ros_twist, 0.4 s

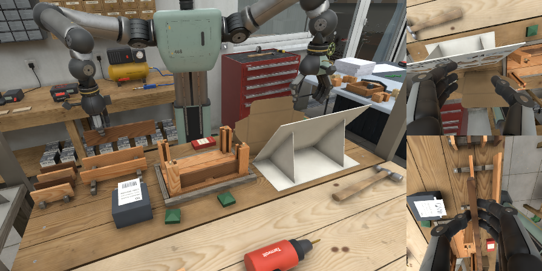R 485 -359 1096, -5 -1 -100, -97 -24 5, 6, tips 0 -12 144, 23 12 146, 0 12 146, -23 12 146. L 542 384 1190, 0 0 -100, 0 -100 0, 64, tips 0 42 145, 23 -40 147, 0 -40 147, -23 -40 147. Base. Camera 1257 -44 1498, -86 7 -51, 10 99 -4

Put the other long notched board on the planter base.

right_twist: {linear: {x: -0.031, y: 0.265, z: 0.007}, angular: {x: 0.01, y: 0.01, z: 0.00}}
right_gripper: {position: 0.000}
right_thumb: {thumb_x: 0.000, thumb_y: 0.000, thumb_z: 0.000}
right_index: {index_x: 0.000, index_y: 0.000, index_z: 0.000}
right_middle: {middle_x: 0.000, middle_y: 0.000, middle_z: 0.000}
right_ring: {ring_x: 0.000, ring_y: 0.000, ring_z: 0.000}
left_twist: {linear: {x: -0.001, y: 0.000, z: 0.000}, angular: {x: 0.00, y: 0.00, z: 0.00}}
left_gripper: {position: 0.064}
left_thumb: {thumb_x: 0.000, thumb_y: 0.000, thumb_z: 0.000}
left_index: {index_x: 0.000, index_y: 0.000, index_z: 0.000}
left_middle: {middle_x: 0.000, middle_y: 0.000, middle_z: 0.000}
left_ring: {ring_x: 0.000, ring_y: 0.000, ring_z: 0.000}
cmd_vel: {linear: {x: 0.000, y: 0.000}, angular: {z: 0.000}}
